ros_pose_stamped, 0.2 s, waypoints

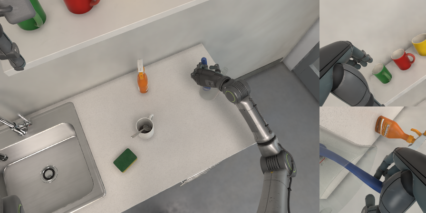R 774 -558 167, 81 -46 -35, 37 88 -30, 21, tips 21 28 128, 20 81 129, 8 52 80, -12 49 71, -26 49 63. L 640 -21 862, 33 -4 -94, -94 12 -33, 114, tips 18 13 147, 25 -124 148, 5 -124 149, -15 -125 145, -33 -123 122. Camera 326 -111 1110, 35 -17 -92, -44 -90 0
right_pose: {position: {x: 0.7743, y: -0.5576, z: 0.1675}, orientation: {x: 0.080, y: 0.818, z: -0.233, w: 0.519}}
right_gripper: {position: 0.0206}
right_thumb: {thumb_x: 0.0206, thumb_y: 0.0282, thumb_z: 0.1285}
right_index: {index_x: 0.0203, index_y: 0.0808, index_z: 0.1290}
right_middle: {middle_x: 0.0078, middle_y: 0.0523, middle_z: 0.0798}
right_ring: {ring_x: -0.0120, ring_y: 0.0491, ring_z: 0.0706}
right_little: {little_x: -0.0262, little_y: 0.0490, little_z: 0.0633}
left_pose: {position: {x: 0.6396, y: -0.0211, z: 0.8621}, orientation: {x: -0.653, y: 0.739, z: -0.126, w: 0.110}}
left_gripper: {position: 0.1142}
left_thumb: {thumb_x: 0.0179, thumb_y: 0.0126, thumb_z: 0.1470}
left_index: {index_x: 0.0251, index_y: -0.1241, index_z: 0.1484}
left_middle: {middle_x: 0.0047, middle_y: -0.1245, middle_z: 0.1491}
left_ring: {ring_x: -0.0149, ring_y: -0.1251, ring_z: 0.1447}
left_little: {little_x: -0.0334, little_y: -0.1230, little_z: 0.1224}

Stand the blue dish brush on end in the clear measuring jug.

right_pose: {position: {x: 0.7706, y: -0.5553, z: 0.1697}, orientation: {x: 0.080, y: 0.818, z: -0.233, w: 0.519}}
right_gripper: {position: 0.0190}
right_thumb: {thumb_x: 0.0206, thumb_y: 0.0302, thumb_z: 0.1285}
right_index: {index_x: 0.0201, index_y: 0.0818, index_z: 0.1289}
right_middle: {middle_x: 0.0078, middle_y: 0.0523, middle_z: 0.0868}
right_ring: {ring_x: -0.0120, ring_y: 0.0482, ring_z: 0.0761}
right_little: {little_x: -0.0252, little_y: 0.0480, little_z: 0.0673}
left_pose: {position: {x: 0.6396, y: -0.0213, z: 0.8621}, orientation: {x: -0.653, y: 0.739, z: -0.126, w: 0.110}}
left_middle: {middle_x: 0.0048, middle_y: -0.1245, middle_z: 0.1491}
